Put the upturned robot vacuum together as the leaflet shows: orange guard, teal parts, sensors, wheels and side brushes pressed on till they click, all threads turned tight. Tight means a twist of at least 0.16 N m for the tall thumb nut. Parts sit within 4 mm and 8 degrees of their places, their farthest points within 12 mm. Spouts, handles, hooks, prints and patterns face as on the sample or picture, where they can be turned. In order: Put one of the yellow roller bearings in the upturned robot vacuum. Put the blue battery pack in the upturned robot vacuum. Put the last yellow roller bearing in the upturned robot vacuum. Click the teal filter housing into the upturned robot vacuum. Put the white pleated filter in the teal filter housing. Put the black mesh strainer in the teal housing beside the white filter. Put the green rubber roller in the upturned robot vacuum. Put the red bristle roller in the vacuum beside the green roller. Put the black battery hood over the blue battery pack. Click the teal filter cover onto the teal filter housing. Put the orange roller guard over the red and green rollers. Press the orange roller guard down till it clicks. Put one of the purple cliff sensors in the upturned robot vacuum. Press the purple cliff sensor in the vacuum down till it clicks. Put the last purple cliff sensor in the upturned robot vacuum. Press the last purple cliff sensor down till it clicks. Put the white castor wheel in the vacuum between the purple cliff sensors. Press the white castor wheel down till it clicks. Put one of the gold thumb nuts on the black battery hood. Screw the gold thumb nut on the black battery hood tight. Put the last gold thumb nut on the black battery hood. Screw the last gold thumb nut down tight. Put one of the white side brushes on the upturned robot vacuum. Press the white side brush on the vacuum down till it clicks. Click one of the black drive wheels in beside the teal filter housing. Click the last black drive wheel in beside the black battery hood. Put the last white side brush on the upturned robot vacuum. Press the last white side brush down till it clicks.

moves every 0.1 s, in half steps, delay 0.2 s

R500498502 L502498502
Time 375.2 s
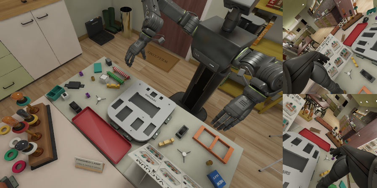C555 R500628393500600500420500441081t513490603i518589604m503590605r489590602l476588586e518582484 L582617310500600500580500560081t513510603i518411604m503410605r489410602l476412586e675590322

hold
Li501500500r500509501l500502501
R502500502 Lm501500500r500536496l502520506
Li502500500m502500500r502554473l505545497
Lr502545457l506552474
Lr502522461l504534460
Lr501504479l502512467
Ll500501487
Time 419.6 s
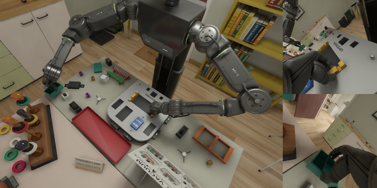C555 R369681385500600500409500542051t513509605i519572606m505572606r492534548l482534544e421609440 L529685350498600501577502437013t513474604i520449605m506449605r491464547l482465543e613610324

R586466477500440500500e488466546 L501484504t500505500i500494500m500494500r500501501l500500501
R601476471500430498500e492478545 L495468511500502500500t500510500i500489500m500489500r500501504l500501503
R605478468500424498500e493478541 L485454522500506500500t500515500i500484500m500485500r500501503
R608482466500422498500 L468452547500510500500t500518500i500482500m500483500r500501506l501502504
R608484466500420498500 L449458571500516500500t500515500i500486500m500486500l500500503
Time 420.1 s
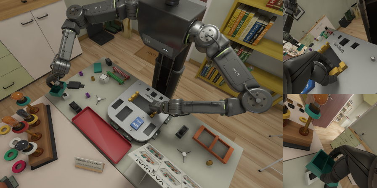C555 R382673381499600500400499509051t513509605i520572606m506572605r491535547l482535543e418600449 L529682351498600501577502437025t513480604i520442605m506442605r491465549l482465544e613609324

R608488466500420498500 L435466591500520500500t500509500r500501504e412538473
R606492466500420500500 L426470598498522500500r500500502l500500501
R608496466500422500500 L428474598498522498500l501501502
R610500465500422498500 L432476594498520498500i500499500
R610502465500422498500 L442480582500518500500
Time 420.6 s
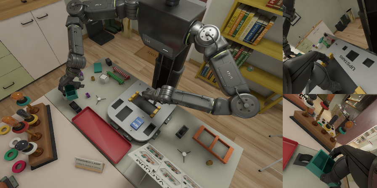C555 R405670373499600500412500452051t513509605i520572606m506572605r491535547l482535543e417598455 L518674365499600501569502428063t513499604i520423605m506423605r492466555l482466548e600614320

R610502465498420498500 L453482571500514500500
R608502466498420500500 L465488553500512502500
R610500463498420500500 L475490538500508502500
R610500463500422500500 L487494522
R610500463500422498500
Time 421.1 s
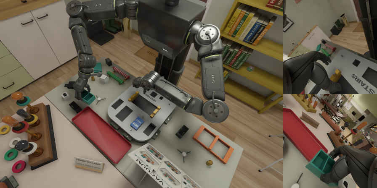C555 R428670366499600500453500412051t513509605i520572606m506572605r491535547l482535543e417598453 L505670382500600500560500420064t513499604i520423605m506423605r492466555l482467550e578623319

R610502463500422498500e505482433
R608502464500420498500e508470422
R608502466498420500500e514462409
R608502466498420500500e523458398
R606502466498424500500e531464395
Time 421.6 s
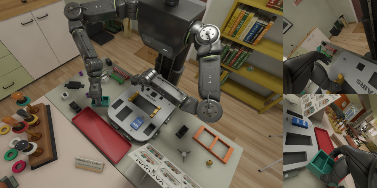C555 R451671358500600500509501400051t513509605i520572606m506572605r491535547l482535543e418596442 L503669385499600500558501419064t513499604i520423605m506423605r492466555l482467550e574624320

R604502464500426498500e537472396
R595502467500432498500e537488412
R583504473500440498500
R566510481498454498500
R551520487498464498500
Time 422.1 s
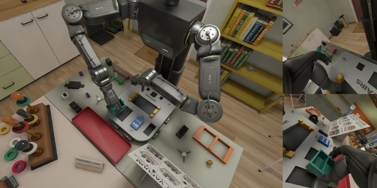C555 R473672350500600500561501421051t513509605i520572606m506572605r491535547l482535543e424589421 L504669384499600500558501419064t513499604i520423605m506423605r492466555l482467550e574624320

R529520494
R516518498500490500500
R504512501t502517498m499491499r500501500
hold
hold
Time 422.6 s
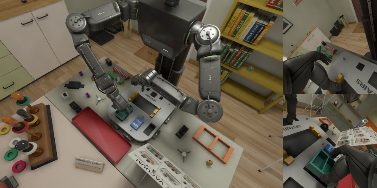C555 R483676347500600500579500439051t513509605i520572606m506572605r491535547l482535543e428595414 L504669384499600500558501419064t513499604i520423605m506423605r492466555l482467550e575624320

hold
R500498502496500501500
R497500504488502498500
R495502507479504495500
R495502509481504494500
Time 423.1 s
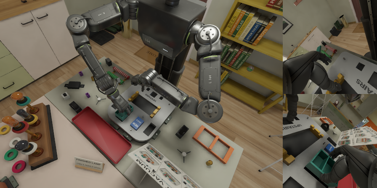C555 R483677347500600500579500439051t514509605i519572606m505572606r491536547l482535543e429596414 L504669384499600500558501419064t513499604i520423605m506423605r492466555l482467550e575624320

R499502506t500517498
R501502508
R503502510
R501502510
R501504508
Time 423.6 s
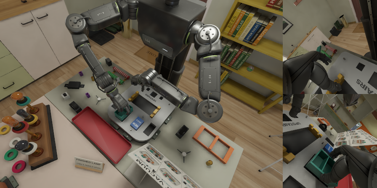C555 R482677348503599489578491438051t513509605i519572606m505572606r491536547l482535543e426597417 L503669385499600500558501419064t513499604i520423605m506423605r492466555l482467550e575624320

R501506506
R503510504
R502512500508500501500
R503512496514500502500
R503510496517500504500
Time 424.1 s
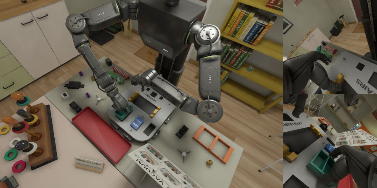C555 R482679349503599489578491438051t513509605i519573606m505572606r491536547l482535543e426598418 L504669384499600500558501419064t513499604i520423605m506423605r492466555l482467550e575624320

R503510496
R504510497506500503500
R502512498504500501500
R502512500504500501500e509506489
hold
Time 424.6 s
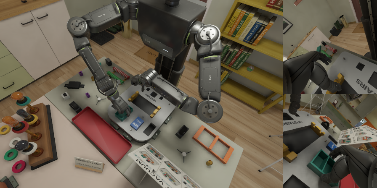C555 R483682348501600498578498437051t513509605i519573606m505572606r491536547l482535543e429599414 L504669384499600500558501419064t513499604i520423605m506423605r492466555l482467550e575624320

hold
hold
R500504502
R500508502t501527495i499486499m500485497
R500514502t503540487i499479497m500478494
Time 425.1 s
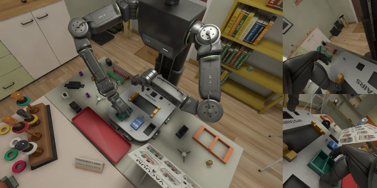C555 R483683347500600500578500437051t513509605i519573606m505572606r491536547l482535543e430600413 L504669384499600500558501419064t513499604i520423605m506423605r492466555l482467550e575624320

R502520502t503541487i499479497
R500526502t503542486i499478497m500478494 L500500500
R500530502t504542486i499479497
R500530502
R501528504
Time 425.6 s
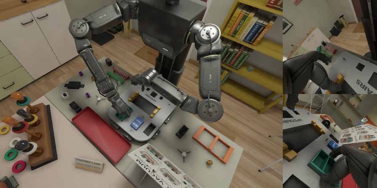C555 R483684347500600499578499437049t513509604i520571605m506571605r491536547l482535543e430601413 L504669385499600500558501419064t513499604i520423605m506423605r492466555l482467550e575624320

R501510504
R501494504
R501492504
hold
hold
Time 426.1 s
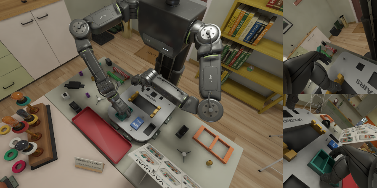C555 R483684347500600500578500437049t513509604i520571605m506571604r491536547l482535543e430601413 L504669384499600500558501419064t513499604i520423605m506423605r492466555l482467550e575624320

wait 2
Rt502533491i499484498m499483496
R501494504t500512499i500495500m500494499
Rt500499500i500501500m500501500
R501492504t500499500i500501500m500501500
R503488504t500498500i500501500m500501500
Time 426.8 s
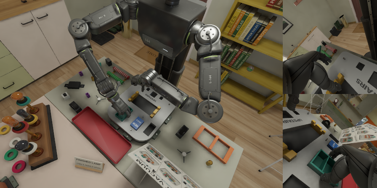C555 R483684347500600500578500437050t513509604i520571605m506571605r491536547l482535543e430601413 L504669384499600500558501419064t513499604i520423605m506423605r492466555l482467550e575624320

R501482504t500498500i500502500m500501500
R495470511500504500500t500494499i500505500m500505500r500499501l500499501e492468503
R487460524500512500500t500492500i500509500m500509500r500500503e482454518
R473458552502526500500t500495500i500506500m499506500r500499503l500498504e466454551
R458466580502540500500i500501500m499501500r500499506l500499503e453474589
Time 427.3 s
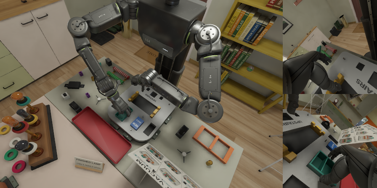C555 R482681348500600500578500437058t513505604i520575606m506575605r491536547l482535543e429598414 L504669384499600500558501419064t513499604i520423605m506423605r492466555l482467550e575624320

R447480602502552500500t500501500i499496500m499497500l501499505e446510630
R440490611500558500500m500497500r500499504e454540655
R436500615500562500500t500501500i500498500r500499502l501500503e468548668
R436506613500562500500r500500501
R436510613500562500500r500500501l500500501
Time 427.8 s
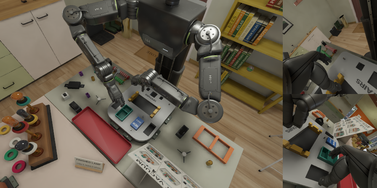C555 R473675364500600501556500417066t513500604i520578606m505578605r491534554l482533548e419595434 L504669384499600500558501419064t513499604i520423605m506423605r492466555l482467550e575624320

R436512613500560500500
R436512613500560502500
R436510613502560502500
R436512613502562502500
R438512611502560500500
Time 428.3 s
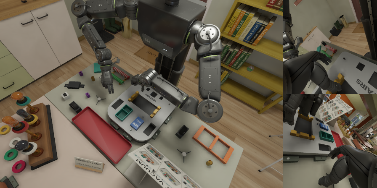C555 R459676388501600500513499401065t513501604i520578606m505578605r492534555l482533550e419602470 L503669384499600500558501419064t513499604i520423605m506423605r492466555l482467550e575624320

R443512602500554500500
R451512591500548500500
R461516572502538502500
R473520552502528502500
R484522530502516500500
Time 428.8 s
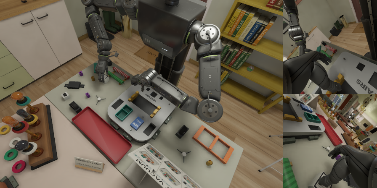C555 R445679411501600500471500404065t513501604i520578606m505578605r492534555l482533550e428596494 L503669385499600500558501419064t513499604i520423605m506423605r492466555l482467550e575624320

R494520513
R501512504500502500500
hold
hold
hold
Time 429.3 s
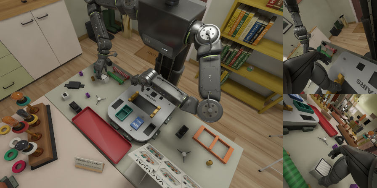C555 R441683418501600500458501409065t513501604i520578606m505578605r492534555l482533550e430595497 L503669384499600500558501419064t513499604i520423605m506423605r492466555l482467550e575624320

hold
hold
hold
R504500497
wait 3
R500512502500504500500t500504500i500498500m500497500
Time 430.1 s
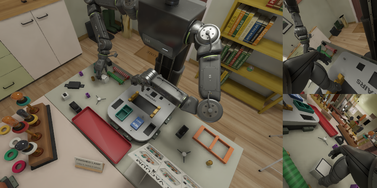C555 R441684418501600500458500409065t513501604i520578606m505578605r492534555l482533550e430596497 L503669385499600500558501419064t513499604i520423605m506423605r492466555l482467550e575624320

R500526502500508502500t500506500i500496500m500495500
R500530502t500506500m500495500
R502524500t500506500i500496500m500495500
Rt500505500i500496500m500495500
Rt500505500i500496500m500495500
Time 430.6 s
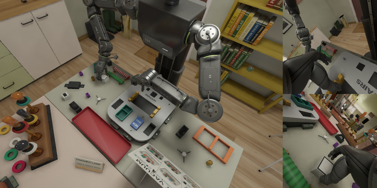C555 R441688418500600500455500411055t513506604i520574606m505573605r492534555l482533550e429598495 L503669385499600500558501419064t513499604i520423605m506423605r492466555l482467550e575624320

Rt500505500i500496500m500495500
Rt500504500i500496500m500495500
Rt500504500i500495500m500495500
Rt500499500i500495500m500501500
Ri500498500m500501500
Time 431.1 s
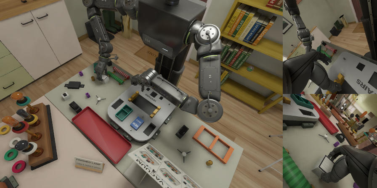C555 R441689418500600500455500411044t513511604i520568606m505567605r492534555l482533550e429599494 L503669385499600500558501419064t513499604i520423605m506423605r492466555l482467550e575624320

Rt500507499m500497499
R502490500t501515498i499496499m500493498r500500498l500500498
R505480495500498500500t501519497i499493499m500491498l501500498
R515468478500488500500i499492499r500500497
R527462456500478500500i499491499m500490498l501501498
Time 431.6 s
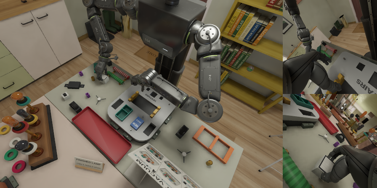C555 R441688418500600500455500411042t513512604i520567605m505566605r492534554l482533549e429598494 L503669385499600500558501419064t513499604i520423605m506423605r492466555l482467550e575624320

R539458428498462500500r500500498e478508458
R550456407498452500500r500500498l500500498
R557456396500444500500
R560454391500444500500t501517497r500500498l500500498
R560454391500442500500
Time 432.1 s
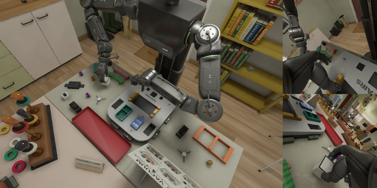C555 R448680405500600500477500403041t513513604i520566605m506566605r492534551l482533546e426599489 L503669385499600500558501419064t513499604i520423605m506423605r492466555l482467550e575624320

R560454391498442500500r500500498l500501498e466490379
R560458391498442500500
R560462389500442500500
R562466389500442500500m499491498r500501499l500501499
R562470387500442498500
